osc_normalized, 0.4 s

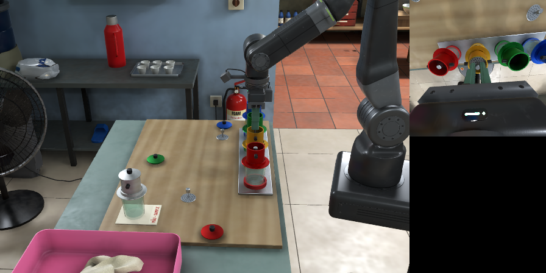R 407 39 160, 0 0 -100, 25 -97 0, 11. Base. Camera 151 1195 748, 30 -83 -47, -95 -33 -2

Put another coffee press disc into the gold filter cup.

[-0.001, 0.003, -0.099, 0.000, 0.000, 0.000, 1.00, 0.000, 0.000, 0.000]
